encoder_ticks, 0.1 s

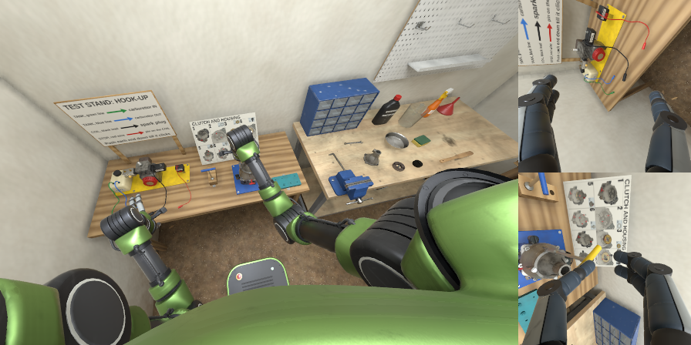R joints -23 20 100 -3 -107 14, 661 -14 1197, 80 12 -59, 58 7 81, 26, tips 0 -22 146, 12 21 147, -12 21 146. L joints 26 -15 134 0 -109 0, 425 385 1148, 69 33 -65, -58 -28 -76, 126, tips 0 75 145, 12 -74 147, -12 -74 147. Torso joints 842. Base. Head -12 58. Camera 99 -13 1834, 52 -11 -85, -21 -98 0
1790,2278,3187,2013,835,2203,26,0,-22,146,12,21,147,-12,21,146,2340,1875,3576,2049,804,2048,126,0,75,145,12,-74,147,-12,-74,147,842,0,0,2048,1912,2709

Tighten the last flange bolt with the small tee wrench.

1913,2283,3178,2134,825,1748,26,0,-22,146,12,21,147,-12,21,146,2339,1876,3575,2049,804,2049,126,0,75,145,12,-74,147,-12,-74,147,842,0,0,2048,1912,2709
